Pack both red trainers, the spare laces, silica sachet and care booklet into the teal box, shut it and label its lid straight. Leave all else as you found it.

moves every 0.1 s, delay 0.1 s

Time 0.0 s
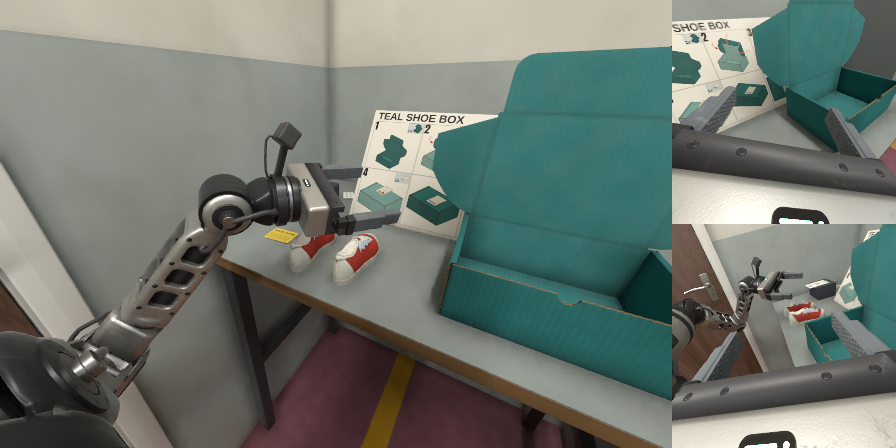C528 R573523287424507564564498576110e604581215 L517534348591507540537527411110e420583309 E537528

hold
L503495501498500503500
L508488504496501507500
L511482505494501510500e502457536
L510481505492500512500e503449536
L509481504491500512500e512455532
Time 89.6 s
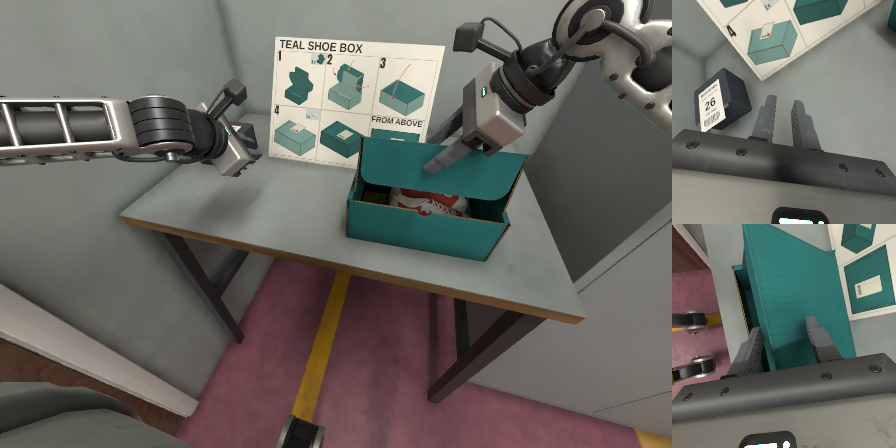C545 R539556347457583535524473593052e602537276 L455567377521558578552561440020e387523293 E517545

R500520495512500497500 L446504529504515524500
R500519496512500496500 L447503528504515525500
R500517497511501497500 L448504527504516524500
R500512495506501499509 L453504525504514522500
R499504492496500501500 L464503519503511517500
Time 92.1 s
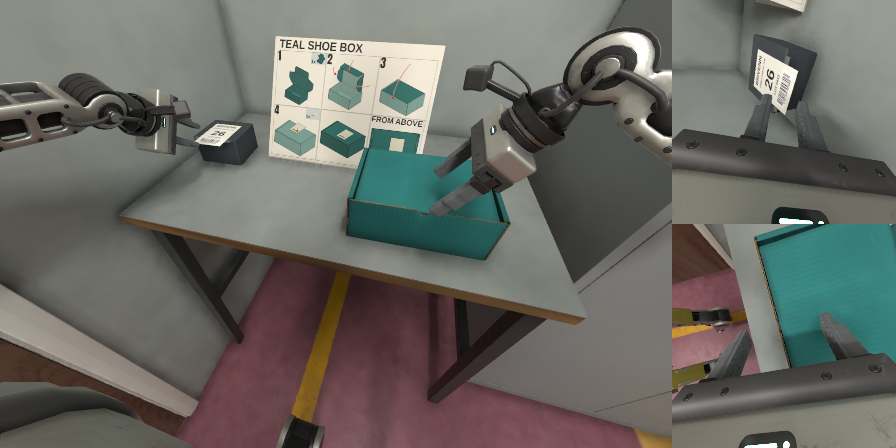C545 R543562336453585523532492594085e608542270 L419570396516562577488579440030e383525287 E517545

R555473491499515504515
R556474491499515504500
R556475491498515504500
R555476491498515504500
R549479492499514503500
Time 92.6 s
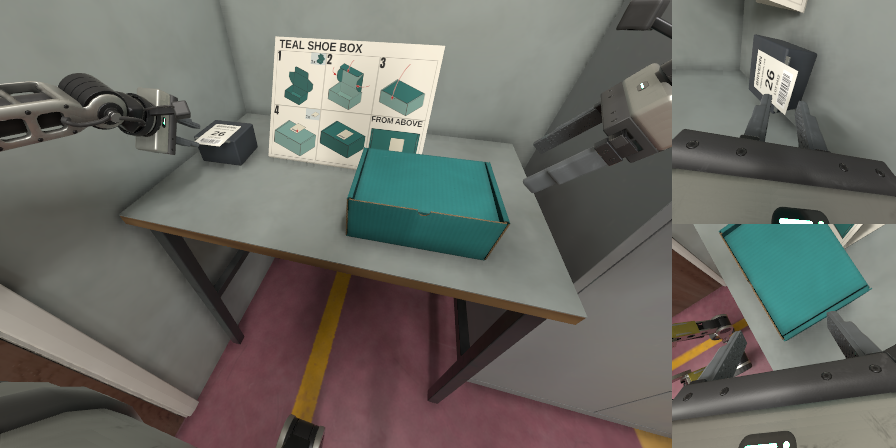C545 R572548331455583534557498582100e620537255 L418570396516562577488579440030e383525287 E517545

R538484494499510502500
R524489496499506501500
R511495499500503500500
hold
hold
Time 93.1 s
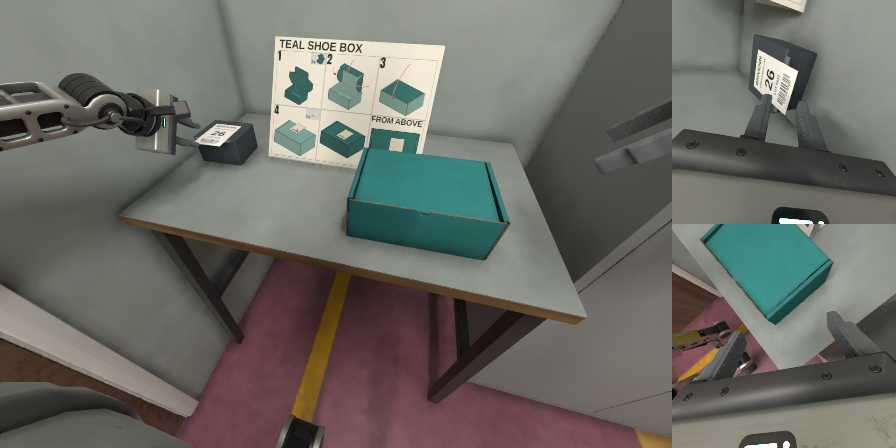C545 R587541329458582539568500573100e624534247 L418570396516562577488579440030e383525287 E517545

hold
hold
L500509507
L500517514500501500500
L500520517
L500517516501501500500
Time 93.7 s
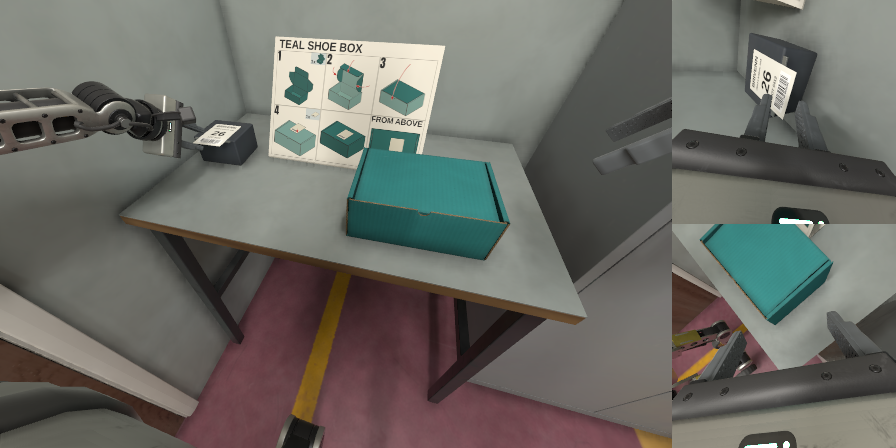C545 R587541329458582539568500573100e624534247 L418574400517562577487579440030e385525290 E517545

L501511516
L502506516500501500500
L503501514
L503499511
L502494506
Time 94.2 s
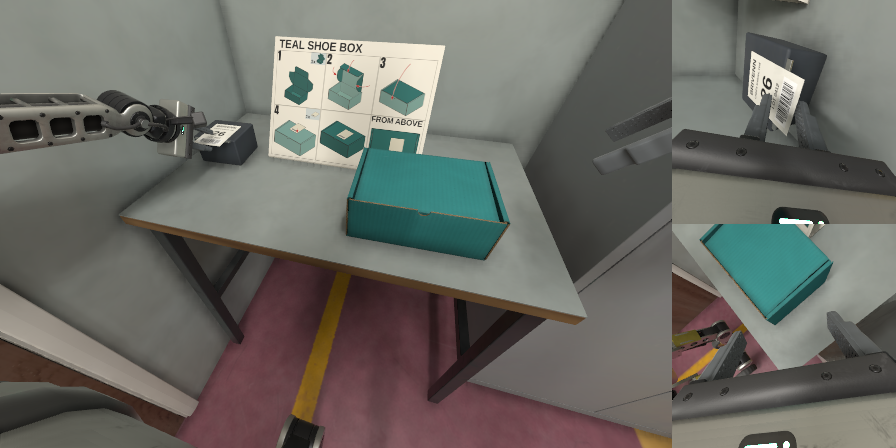C545 R587541329458582539568500573100e624534247 L419578408518562577486579440030e391525298 E517545

L501489502
L500491502501500500469
hold
hold
hold
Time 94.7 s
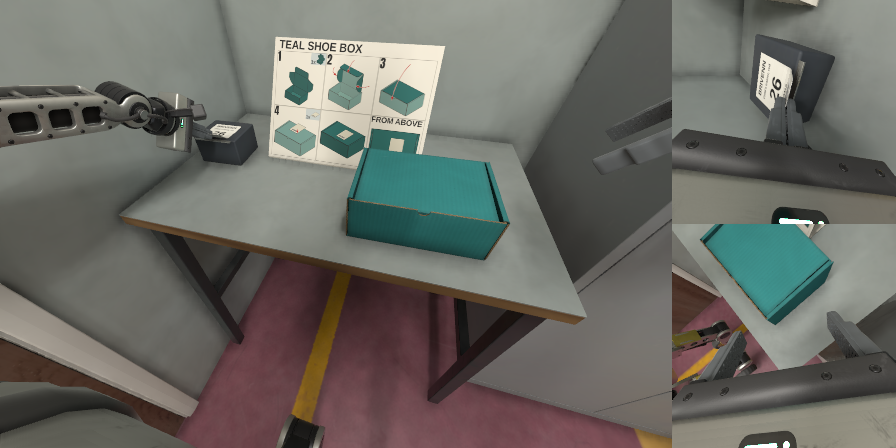C545 R587541329458582539568500573100e624534247 L419575409517561577486579440000e391524299 E517545

hold
hold
hold
hold
hold
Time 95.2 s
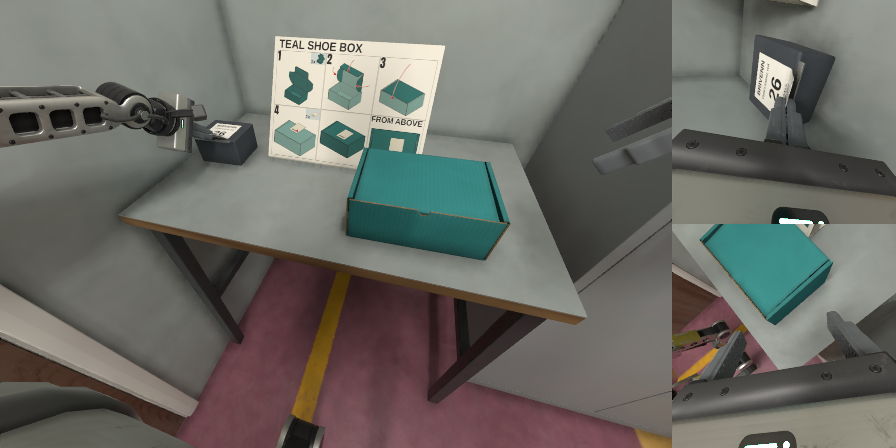C545 R587541329458582539568500573100e624534247 L420576409518561577486579440000e392524299 E517545

R500500499
hold
hold
hold
L499489496
